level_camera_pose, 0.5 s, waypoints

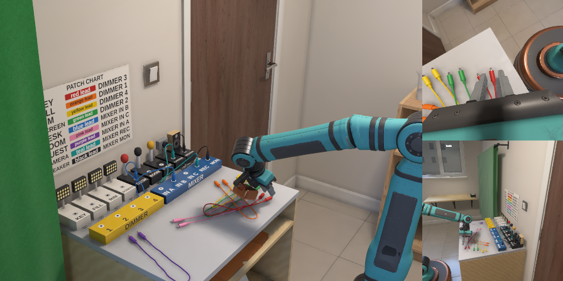R 221 903 1563, 42 84 34, 62 0 -78, 26. Camera 949, 1 41 91, 100 -2 0
R555726641542584534562500422026

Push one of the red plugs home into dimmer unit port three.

R555730641542584535564500424020
